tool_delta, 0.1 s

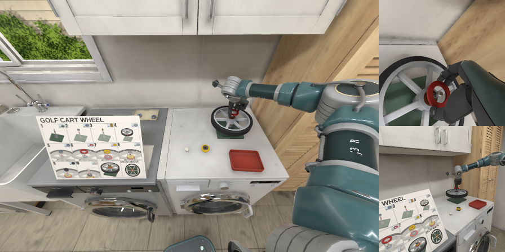R 250 451 564, 3 100 2, 76 -3 65, 49, tips 14 13 124, 24 77 125, 6 78 125, -10 40 60, -21 39 55. Base. Camera 1451, 0 71 71, 100 0 0

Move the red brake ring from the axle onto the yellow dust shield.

R499490462500500500485t501512499i499493499m500495499r500501497l500501498
